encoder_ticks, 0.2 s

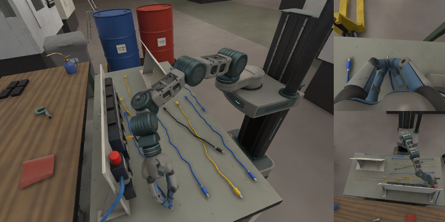R joints -11 -10 72 44 -51 39 103, 663 430 59, -6 62 -78, 76 -48 -44, 3, tips 0 -7 158, 10 0 159, 0 15 161, -18 0 161. Torso joints 583. Base. Camera 693 653 632, -18 -74 -65, -96 28 -6
1923,1937,2865,2546,1465,2493,3216,3,0,-7,158,10,0,159,0,15,161,-18,0,161,583,0,0,2048

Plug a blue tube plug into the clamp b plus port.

2057,1757,2725,2780,1587,2386,3186,0,0,17,141,-28,0,130,0,-28,130,25,0,131,583,0,0,2048
